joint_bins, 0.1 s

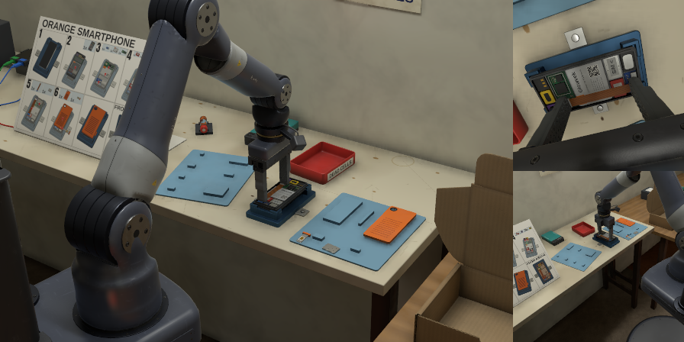R joints -12 44 84 0 52 90, 529 97 50, 0 0 -100, -98 -20 0, 74. Torso joints 516. Camera -561 -1029 963, 59 64 -49, 72 -69 -4

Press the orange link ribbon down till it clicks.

129 124 130 127 128 128 172 128
